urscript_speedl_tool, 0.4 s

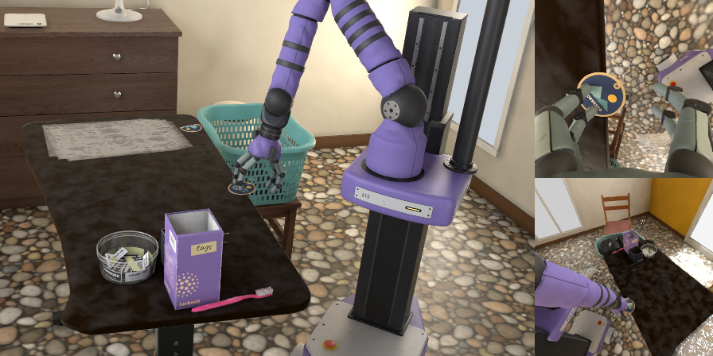R 33 818 1643, -18 98 -8, 90 20 39, 88, tips 19 -53 146, 18 50 146, -18 50 146, -18 -50 146. Camera 824, 4 43 90, 100 -8 0

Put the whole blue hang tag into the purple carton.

speedl(in_tool([0.003, -0.019, 0.007, 0.18, 0.01, -0.01]), a=5)
rq_move(107)
set_thumb([0.000, 0.020, 0.000])
set_index([0.000, -0.012, 0.000])
set_middle([0.000, -0.012, 0.000])
set_ring([0.000, 0.012, 0.000])
